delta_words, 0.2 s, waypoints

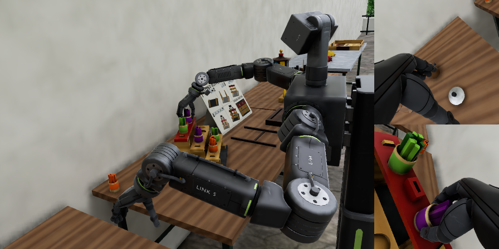R -47 519 1431, -1 100 2, -94 0 -35, 34, tips 13 13 105, 18 60 105, 3 60 105, -10 54 102, -23 56 92. L -161 477 620, 0 100 0, 91 0 -42, 81, tips 13 10 103, 18 -89 104, 3 -90 105, -11 -90 102, -24 -88 86. Base. Camera 728, -3 36 93, 100 9 0

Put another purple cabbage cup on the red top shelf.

R right 0t500499500i500500500m500500500r500500500l500500500 L right 0 tipaway 0
